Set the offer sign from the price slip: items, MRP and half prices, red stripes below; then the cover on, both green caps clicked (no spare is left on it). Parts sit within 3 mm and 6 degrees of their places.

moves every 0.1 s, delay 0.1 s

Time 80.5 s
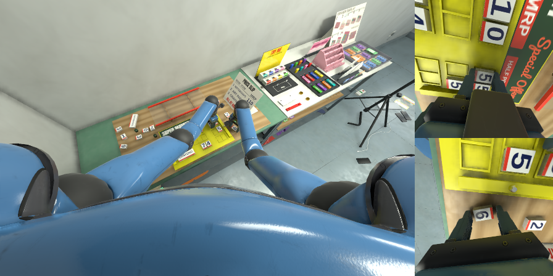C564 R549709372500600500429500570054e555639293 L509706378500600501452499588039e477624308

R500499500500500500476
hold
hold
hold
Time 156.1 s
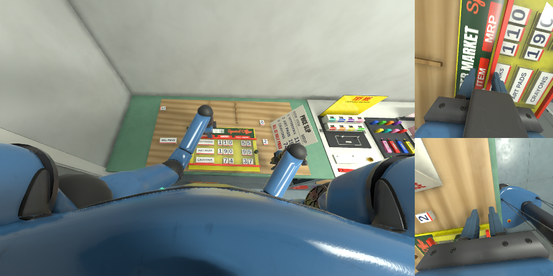C564 R598698303500600500497500400024e553652239 L501698358510599502498502400038e464644284

L446501522499504505500
L449502521500503505500
L457503518500503505500
L467502514500502504500
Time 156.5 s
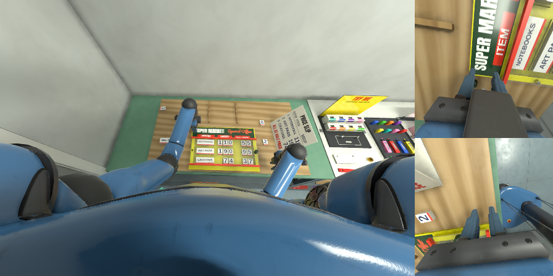C564 R598698303500600500497500400024e553652238 L478698368503600500492500400038e459641290

L478502509500501502500
L487502505500501501500
L495501502
hold
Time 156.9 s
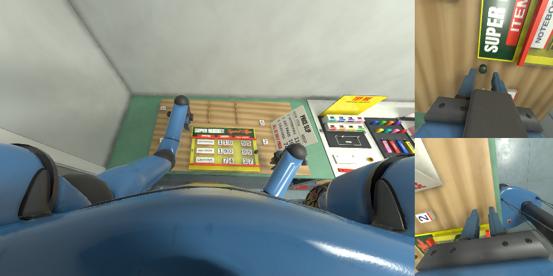C564 R598698303500600500497500400024e553652239 L469700371501600499490499401038e457640292

L500500500
hold
L500502500
L501510500
